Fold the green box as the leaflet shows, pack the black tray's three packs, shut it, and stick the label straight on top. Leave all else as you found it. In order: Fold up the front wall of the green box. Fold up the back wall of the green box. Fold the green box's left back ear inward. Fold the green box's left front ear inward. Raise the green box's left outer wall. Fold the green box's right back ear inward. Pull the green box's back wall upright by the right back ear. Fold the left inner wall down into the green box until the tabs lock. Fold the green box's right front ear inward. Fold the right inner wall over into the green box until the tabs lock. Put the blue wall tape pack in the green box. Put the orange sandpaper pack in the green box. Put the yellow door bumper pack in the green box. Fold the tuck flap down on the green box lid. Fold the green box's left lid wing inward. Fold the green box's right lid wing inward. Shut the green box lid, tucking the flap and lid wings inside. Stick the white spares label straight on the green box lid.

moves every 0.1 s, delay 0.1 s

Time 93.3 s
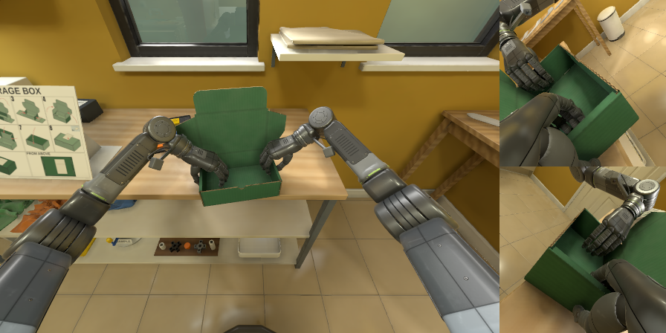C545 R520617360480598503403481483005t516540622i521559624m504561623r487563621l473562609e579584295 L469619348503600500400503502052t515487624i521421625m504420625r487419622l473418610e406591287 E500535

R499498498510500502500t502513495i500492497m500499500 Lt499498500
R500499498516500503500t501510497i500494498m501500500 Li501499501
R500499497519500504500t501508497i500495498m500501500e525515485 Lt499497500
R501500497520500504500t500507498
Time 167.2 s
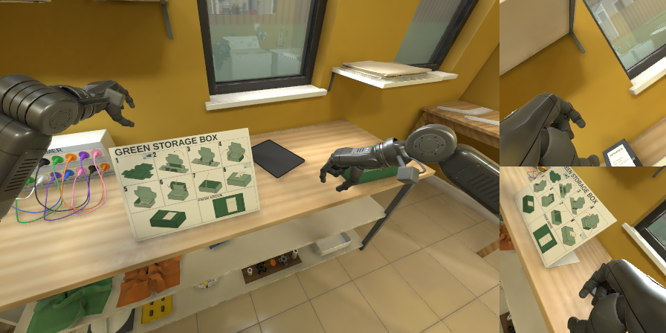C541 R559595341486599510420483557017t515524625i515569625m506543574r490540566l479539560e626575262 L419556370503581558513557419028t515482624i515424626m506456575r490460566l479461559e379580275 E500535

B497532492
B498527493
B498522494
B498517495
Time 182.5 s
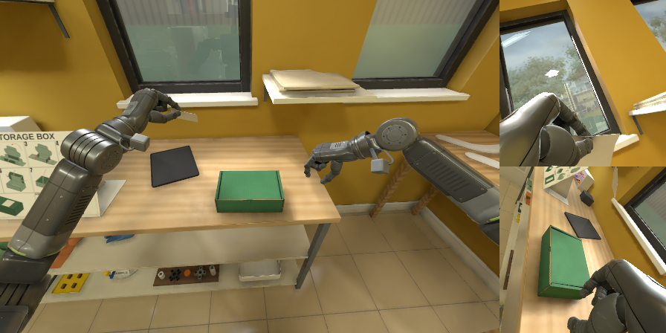C541 R549599353491599513411486543018t515524625i515569625m506543574r490540566l479539560e617578278 L452557372544547577500586448000t515459624i517447625m506456568r490458560l478460554e393604274 E500535

R458511544507482491500 L546541495498502492500
R461510541507483491500 L546541494498502492500
R466509537506485492500 L546542495497503493500
R475506527505490495500 L547543496497503493500
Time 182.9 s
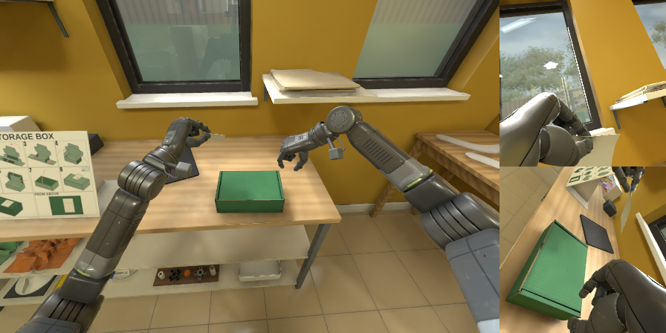C541 R531604373500598521401497516018t515524625i515569625m506543574r490540566l479539560e589576299 L473576370552544573509583445000t515459624i517447625m506456568r490458560l478460554e417625269 E500535

R485503515503494497500 L546542496497502492500
R495501506 L546541495498502492500
L544539495498502493500
L535531497498502495500
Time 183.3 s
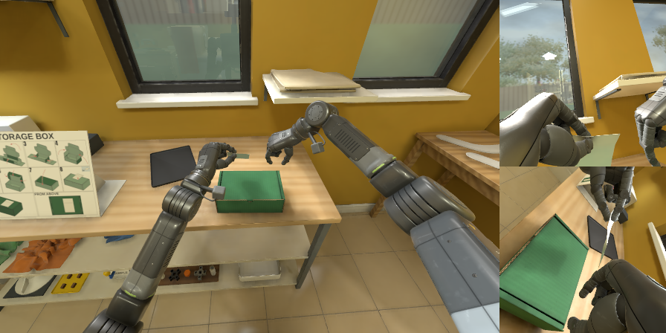C541 R526606379502597524400500508018t515524625i515569625m506543574r490540566l479539560e583574302 L490591368558541570515580441000t515459624i517447625m506456568r490458560l478460554e432632263 E500535

L523521498499501496500
L510510499
L503504499
R499498499
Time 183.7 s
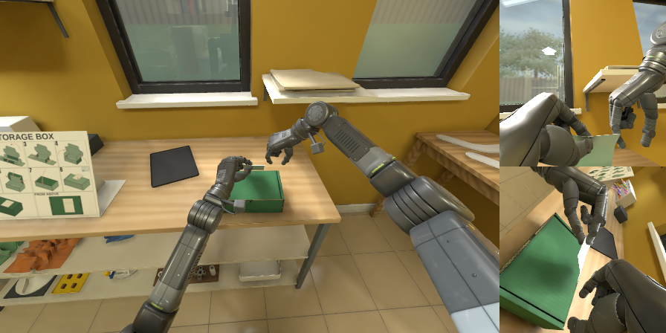C541 R526606379502597524400500508018t515524625i515569625m506543574r490540566l479539560e582574302 L501601367562538569518578440000t515459624i517447625m506456568r490458560l478460554e442636257 E500535

hold
hold
hold
hold
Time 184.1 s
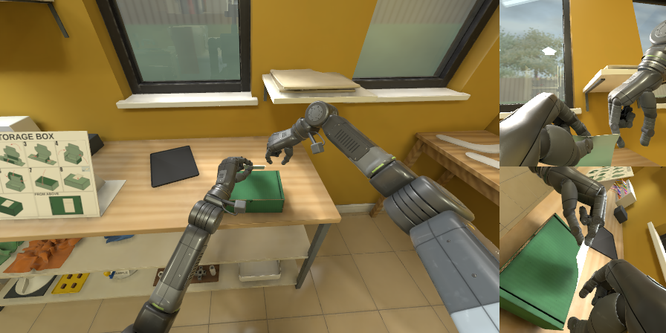C541 R526606379502597524400500508018t515524625i515569625m506543574r490540566l479539560e582574302 L501601368562539569518578440000t515459624i517447625m506456568r490458560l478460554e442636258 E500535

L499498499
R499498500
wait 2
L499499499
hold
R495501498 L500503498499500500500
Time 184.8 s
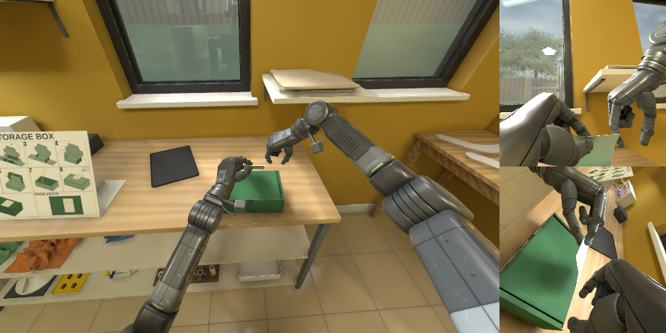C541 R525606380502597524400500508018t515524625i515569625m506543574r490540566l479539560e582574302 L500601368562539569518578440000t515459624i517447625m506456568r490458560l478460554e442636258 E500535

R487505498 L501511497
R480509499e490501503 L502517494499499501500
R478510499 L502518491
R478510499 L501516489
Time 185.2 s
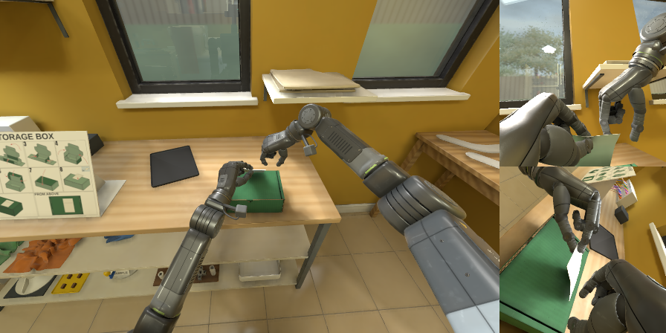C541 R519609380502597524400500508018t515524625i515569625m506543574r490540566l479539560e579575303 L501607366561540569518577439000t515459624i517447625m506456568r490458560l478460554e444637254 E500535

R478510499 L500516488
R478512499 L500517488
R479514499 L500518489
R482517499 L500517491
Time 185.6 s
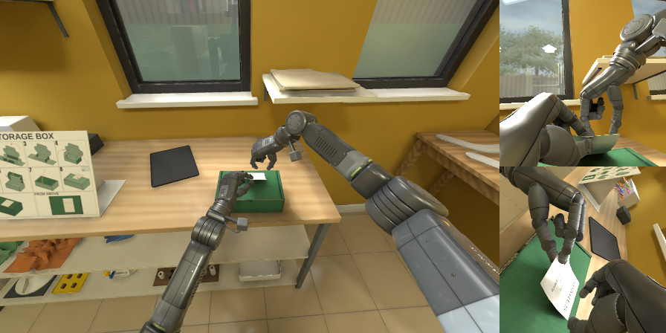C541 R510614380502597524400500508018t515524625i515569625m506543574r490540566l479539560e573577304 L501614361561540569518577439000t515459624i517447625m506456568r490458560l478460554e444639247 E500535

R485518499 L499514493
R489517498 L500510495
R494514499 L500505497
R498507498
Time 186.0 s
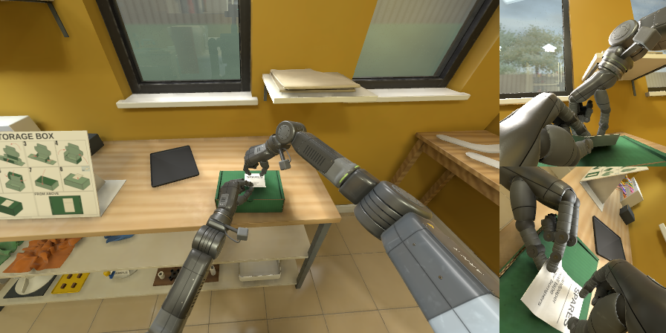C541 R506621380502597524400500508018t515524625i515569625m506543574r490540566l479539560e570580304 L501618360561540569518577439000t515459624i517447625m506456568r490458560l478460554e444640244 E500535

R499498496
R500493493
R500489488
R500491484
